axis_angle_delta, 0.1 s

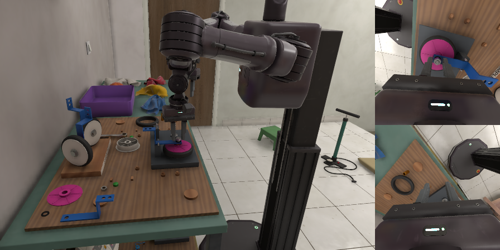R 335 -262 184, 0 0 -100, -89 45 0, 41. L 366 51 107, 0 0 -100, 96 28 0, 26. Base. Camera 343 912 531, -1 -92 -40, -100 0 2

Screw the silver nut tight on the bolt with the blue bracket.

right position: 0.0 0.0 0.0
left position: 0.1 0.0 -0.1; rotation: 0.00 0.00 1.00 26.0
